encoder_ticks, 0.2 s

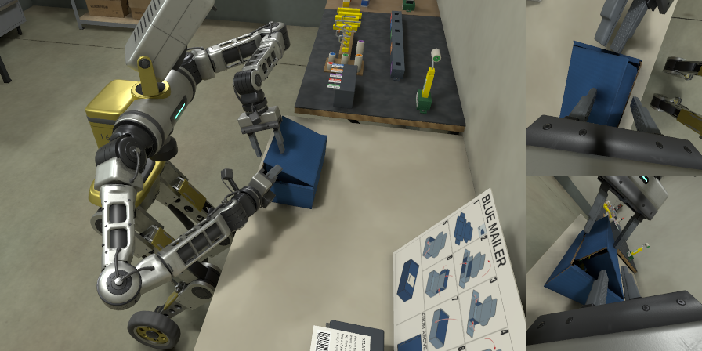R joints 33 62 -49 128 -61 20 -123, 388 -57 903, 31 94 -12, 39 -1 92, 24. L joints 104 31 -88 128 -95 82 9, 357 33 909, 33 -17 -93, -94 -3 -33, 60. Torso joints 281. Base. Camera 544 -899 1658, -16 73 -66, 98 21 -1
2422,2755,1496,3500,1356,2280,646,24,3237,2396,1042,3506,964,2981,2156,60,281,0,0,2048

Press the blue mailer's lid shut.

2294,2816,1635,3515,1492,2329,521,24,3230,2396,1041,3492,975,2979,2142,60,280,0,0,2048
